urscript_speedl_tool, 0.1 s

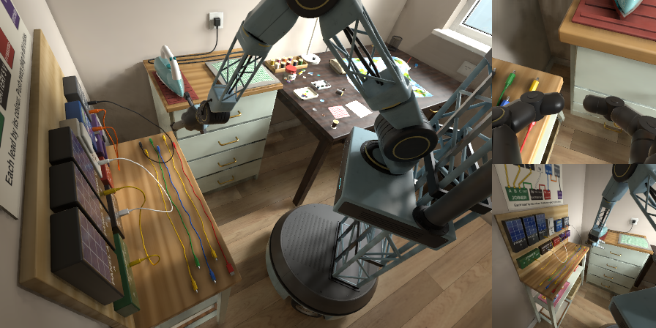R -198 690 825, -51 66 55, 74 1 67, 22, tips 0 -24 157, 30 125 157, 0 21 160, -30 123 158. Base. Camera 1519, 8 75 66, 99 -10 0

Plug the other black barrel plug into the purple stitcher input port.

speedl(in_tool([-0.035, -0.082, 0.057, -0.09, 0.02, -0.35]), a=5)
rq_move(218)
set_thumb([0.000, 0.000, 0.000])
set_index([0.000, 0.000, 0.000])
set_middle([0.000, 0.000, 0.000])
set_ring([0.000, 0.000, 0.000])
set_base([0.000, 0.000, 0.00])
